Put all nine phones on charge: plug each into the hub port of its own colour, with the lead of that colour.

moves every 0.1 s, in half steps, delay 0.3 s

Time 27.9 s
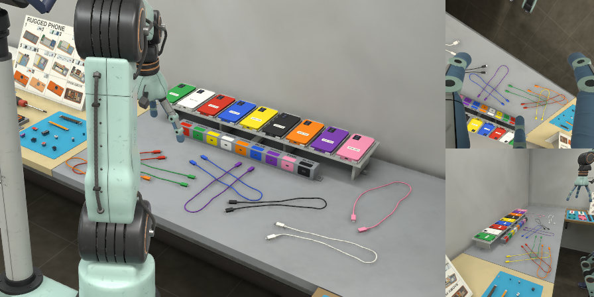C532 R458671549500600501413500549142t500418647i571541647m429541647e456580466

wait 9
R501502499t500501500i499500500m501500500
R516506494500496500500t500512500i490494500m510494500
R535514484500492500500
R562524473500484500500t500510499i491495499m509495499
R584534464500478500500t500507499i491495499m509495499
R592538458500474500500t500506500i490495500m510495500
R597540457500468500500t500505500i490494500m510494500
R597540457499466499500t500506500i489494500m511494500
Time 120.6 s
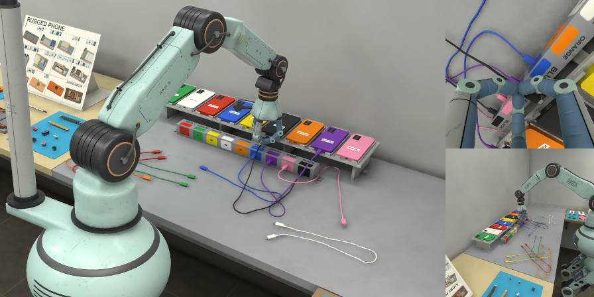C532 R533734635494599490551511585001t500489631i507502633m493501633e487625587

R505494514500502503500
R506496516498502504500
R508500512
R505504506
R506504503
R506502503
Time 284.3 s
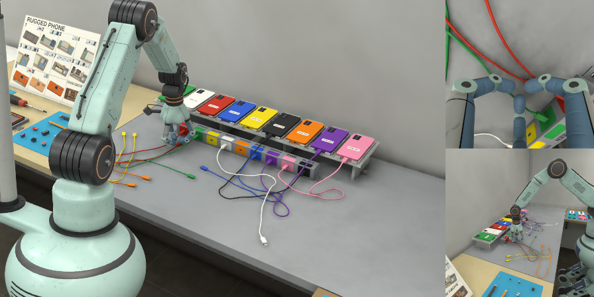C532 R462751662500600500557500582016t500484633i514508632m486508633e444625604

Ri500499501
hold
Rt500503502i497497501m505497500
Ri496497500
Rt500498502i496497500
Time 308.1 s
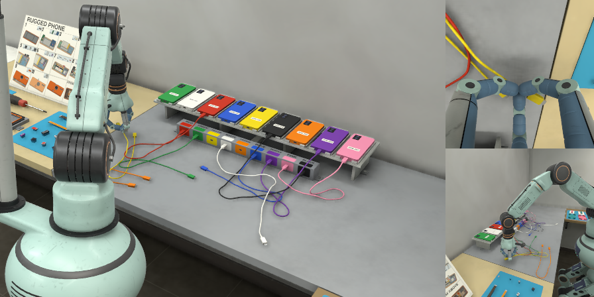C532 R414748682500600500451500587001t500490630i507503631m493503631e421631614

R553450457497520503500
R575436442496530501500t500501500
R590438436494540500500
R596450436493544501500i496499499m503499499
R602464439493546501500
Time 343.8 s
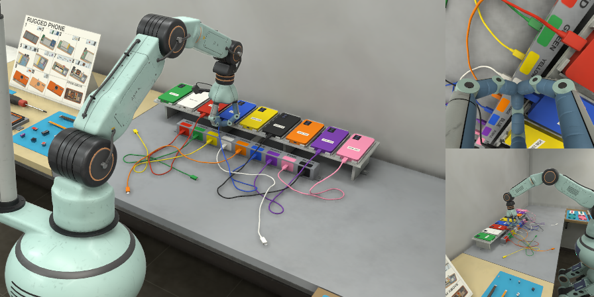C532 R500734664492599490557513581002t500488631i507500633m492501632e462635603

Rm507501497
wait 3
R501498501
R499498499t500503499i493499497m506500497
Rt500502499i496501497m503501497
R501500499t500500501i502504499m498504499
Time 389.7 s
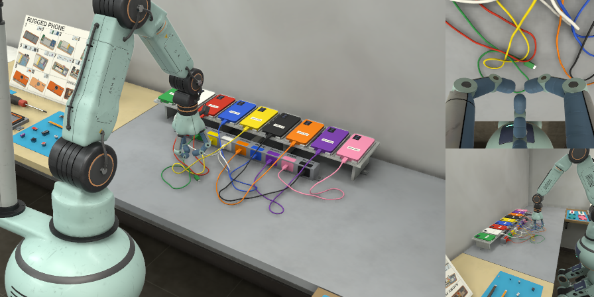C532 R476734619501600500545500410015t500484633i514508632m487508632e443605573

R446514536500448500500
R446516536499442501500
R451524532500438503500
R459536527501438501500
R475552517501440501500
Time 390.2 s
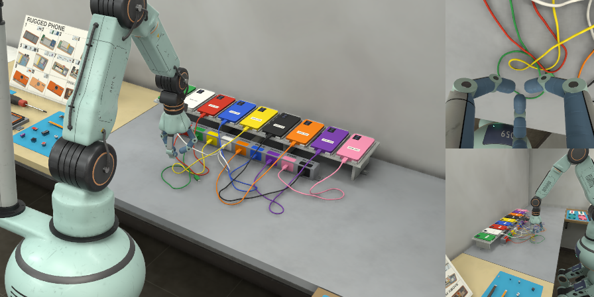C532 R464738627501600500575499434015t500484633i514508632m487508632e441606577

R493558507501446501500
R500550500501460501500
R500538497500474500500
R499528499500488500500
R500520500
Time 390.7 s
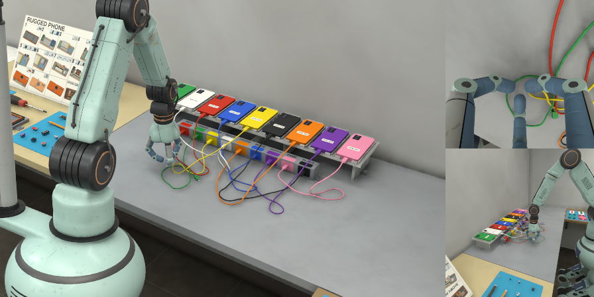C532 R457750632500600500598500483016t500484633i514508632m487508632e441613588

hold
Rt500505500i498498502m504498500
R499504499i498499502
Rt500505500i502501502m504497500
Rt500505500m504497500
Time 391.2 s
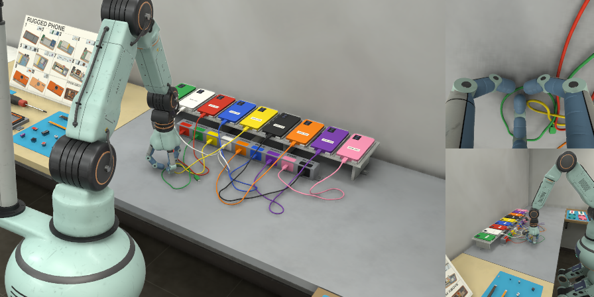C532 R457755632500600500600500491015t500484633i513507631m487508632e443616592

Rt500505500m504497500
Rt500505500m504498500
Rt500505500m504498500
Rt500503500m503498500
Rt500503498i498499500m504497497
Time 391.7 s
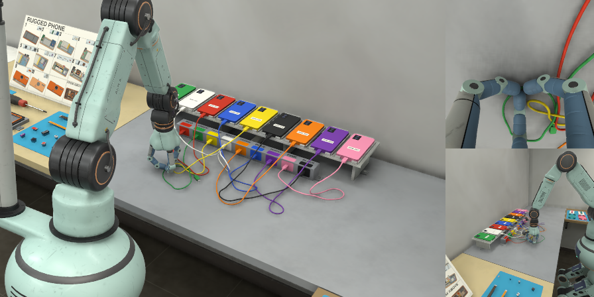C532 R457755632500600500600500491005t500492633i513507630m492504633e443616592

Rt500506495i494496497m508495493
Rt500508494i492495495m511493491
hold
hold
Ri497498498
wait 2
R499496501500504500500
R491488505500506500500
R478486518500510500500
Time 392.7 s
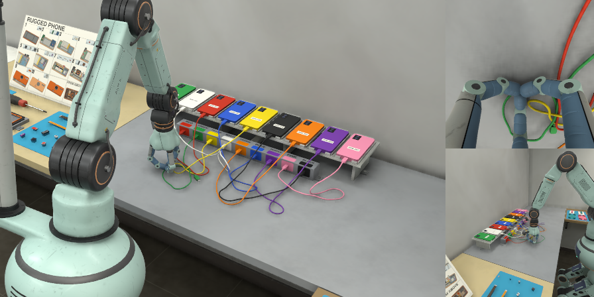C532 R457755632500600500600500491000t500494633i508505629m493505633e443616592

R465488527500514500500
R459492532500518500500
R456496535500522500500
R455498534500522500500
R456498535501522501500
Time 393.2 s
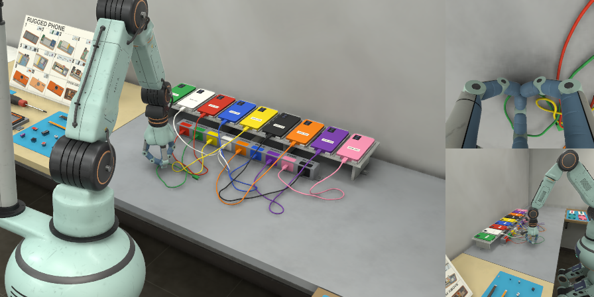C532 R451753636500600500598500482000t500494633i508505629m493505633e440615592

R458498534501522501500
R459498532500520500500
R459498532500520500500
R462498530500520500500
R474500522500514500500
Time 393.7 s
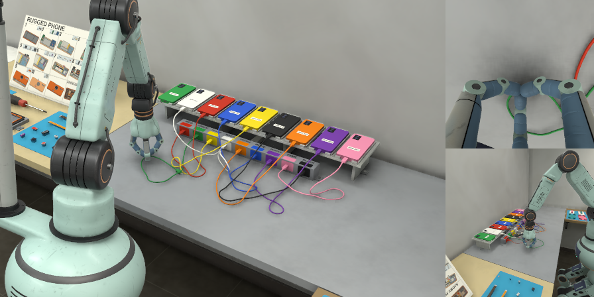C532 R440752644500600500593500463000t500494633i508505629m493505633e434617596

R484500512501508501500
R493500507501504501500
hold
hold
hold
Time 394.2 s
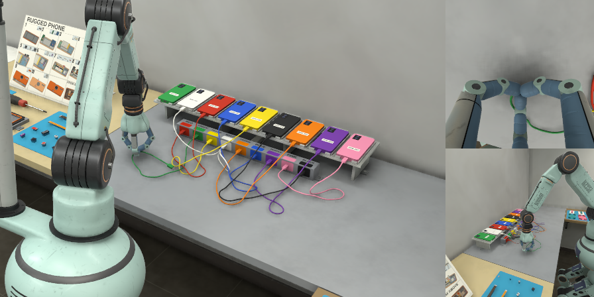C532 R431752651500600500586500450000t500494633i508505629m493505633e430619599

R493500501
R484502506
R474504513
R465504518
R464506520
R468508516
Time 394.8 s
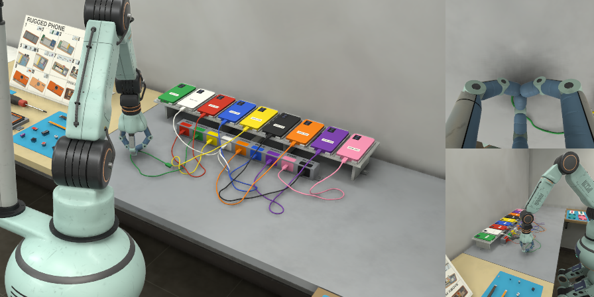C532 R429752653500600501586500450000t500494633i508505629m493505633e429620599

R480510511500500500500
R493512504i497498498
R499508501t500503496i499499500m506495494
Rt500494498i504502502m497500497
Rt500488500i508504503m491504499
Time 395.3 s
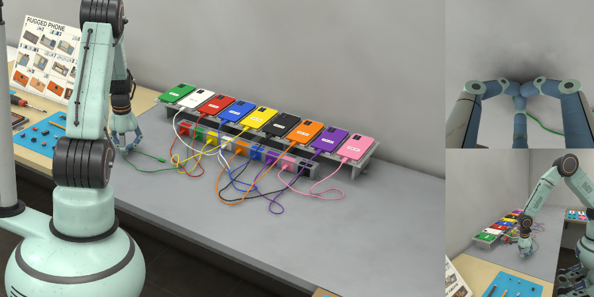C532 R421754656500600500586500449000t500494633i508505629m493505633e425622603

Rt500487500i508505503m490505500
Rt500492501
Rm497502501
hold
hold
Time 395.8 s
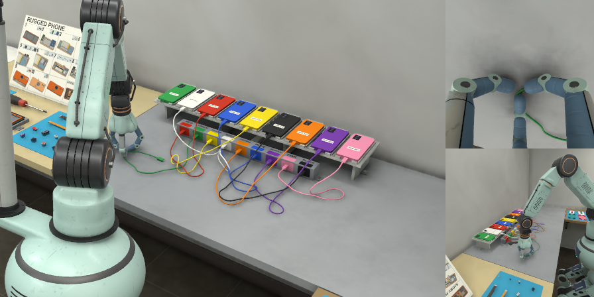C532 R421755657500600500586500449019t500482632i515508632m485509632e425623604

hold
R500498500
R500486500
R501474499t500501500m501499500
R506466495500502500500t500503499i498498499m503498498
R518464487499504499500t500503500i498498501m503498500
R547468465499508499500t500503499i497498499m503498498
R576474444500512500500t500501501i499500501m501499501
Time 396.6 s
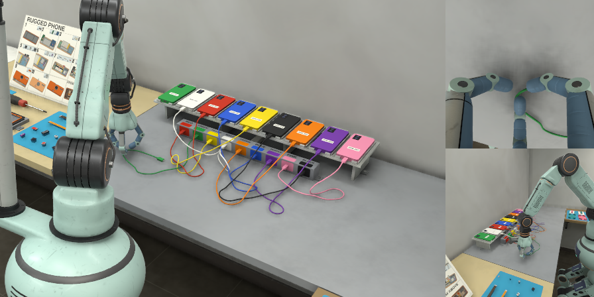C532 R421752657500600501586500449022t500481633i516510632m484510633e425621602

R585478435500516500500t500502499i497499499m502498499
R580482437499516501500t500499500i500500501m499500500
R557488456497512500500t500499500m499501500
R534492474499508499500t500499501m499501501
R516496488
